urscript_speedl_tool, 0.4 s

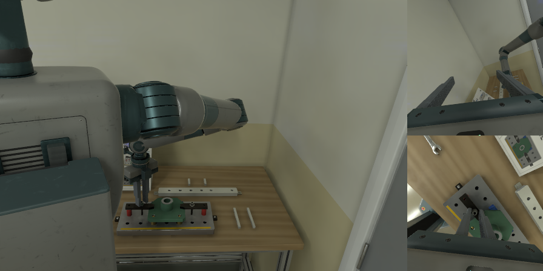R -204 713 942, 0 100 0, 67 0 74, 23. L -595 190 924, 87 7 50, 44 35 -83, 128. Base. Camera 805, 2 41 91, 100 -6 0

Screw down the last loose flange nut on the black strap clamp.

speedl(in_tool([0.000, 0.000, 0.000, 0.00, 0.00, -0.35]), a=5) # right
rq_move(225) # right
speedl(in_tool([0.000, 0.000, 0.000, 0.00, 0.00, 0.00]), a=5) # left
rq_move(0) # left
set_base([0.000, 0.000, 0.000])
